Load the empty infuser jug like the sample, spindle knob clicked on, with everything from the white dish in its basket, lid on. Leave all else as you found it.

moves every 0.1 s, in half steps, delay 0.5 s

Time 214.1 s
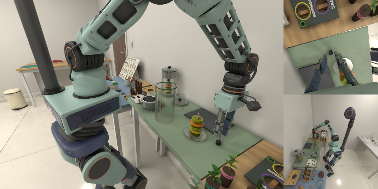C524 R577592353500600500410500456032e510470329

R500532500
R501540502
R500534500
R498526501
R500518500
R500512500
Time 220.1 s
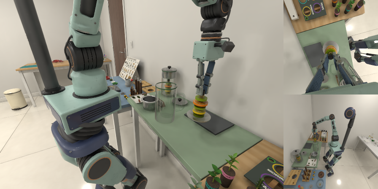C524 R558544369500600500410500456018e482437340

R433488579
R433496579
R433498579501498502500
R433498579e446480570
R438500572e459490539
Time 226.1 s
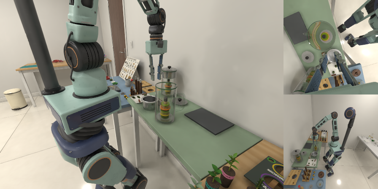C524 R514551423500600499407500464028e473427370

R448568574503510501500e545540583
R455576566500510500500e541546589
R467584549500510500500
R478582532503508501500
R488564515503506501500
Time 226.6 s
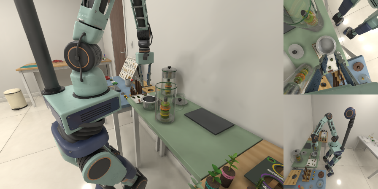C524 R499567444500600500404500472028e487434387

R496540506502504499500
R501516502
R500504500
hold
R500500500
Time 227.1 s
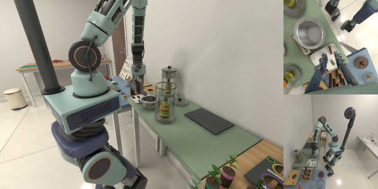C524 R490588457499600499402499480028e496447408

hold
hold
R503514492500502500489
R506528486
R506534486500502500500
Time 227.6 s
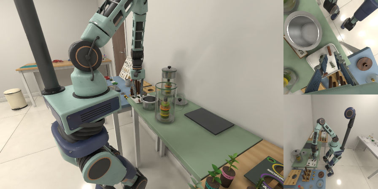C524 R490592458500600500402500482028e496448410

R505532488
R503524492
R501516497
R500510500
hold
R500502500500502500491
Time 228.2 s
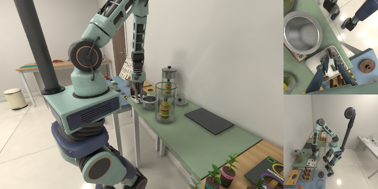C524 R491597455500600500401500483017e497451414

R500502500500502500492
hold
hold
hold
hold
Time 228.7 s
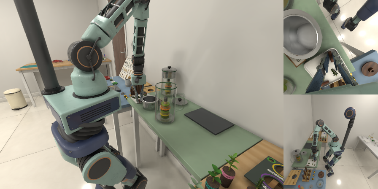C524 R491600455500600500401500483017e497452415

R501474502
R502446499
R507426492
R515424486500504500500e489458431
R521444480500516500500
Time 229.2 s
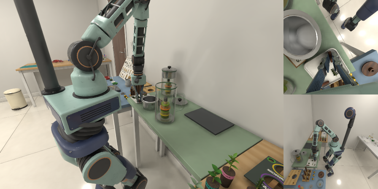C524 R491600455500600500401500484011e497452415

R524470476501528502500
R528490472501534502500
R535496468498536501500
R538498465498534501500
R537500467500532500500
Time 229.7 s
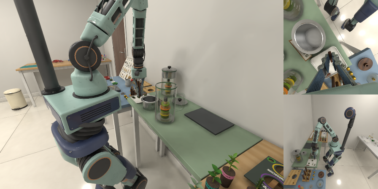C524 R494585453501600500401501487011e494442401

R538502465500534500500
R536500466500534500500
R530500471499528498500
R523500479499520498500
R512500489500510500500
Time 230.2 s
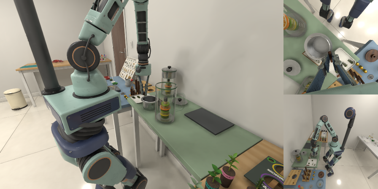C524 R502582445500600500402500518011e493440395

R504500495500504500500
R500500500
hold
hold
hold
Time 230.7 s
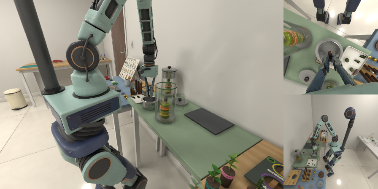C524 R510582437500600500409500541011e493439392

R501524502
R503552501
R503570501
R500570500
R500552500e524532533
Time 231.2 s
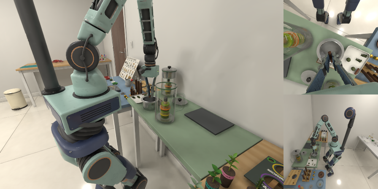C524 R510582437500600500409500542011e493439392

R500530500
R500514500
R500508500500500500506
hold
hold
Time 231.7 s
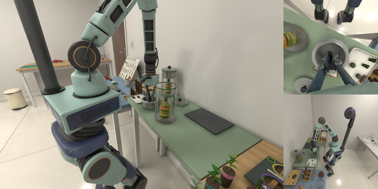C524 R510598437500600500409500542011e501448402

hold
hold
hold
R500468500
R498436501
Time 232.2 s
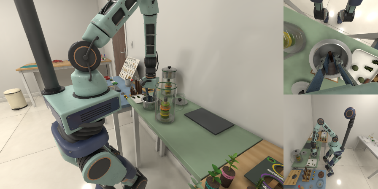C524 R511600437500600500409500542017e502449403

R495416507500502500500
R491420514500508500521
R491444518500520500500
R489474519501530502500
R489492522501536502500
R488496520501540502500
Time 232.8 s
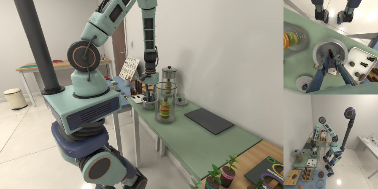C524 R510589438500600500409500542017e497442396

R487498523500538500500
R486500525500538500500
R484502526500538500500
R486502525500538500500
R484502526501538502500
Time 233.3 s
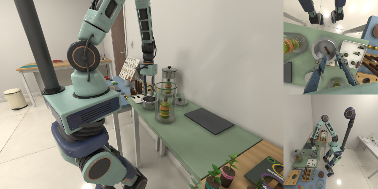C524 R507581443500600500424500566038e490438396

R484502526501536502500
R486502525500538500500
R486502525500536500500
R484504526500538500500e492504520
R484504526500538500500
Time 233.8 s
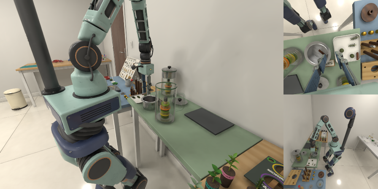C524 R503581450500600500452500588038e486438403

R486502525500536500500
R484500526501536502500
R484502526503538501500
R484502526502538499500
R486502525500538500500
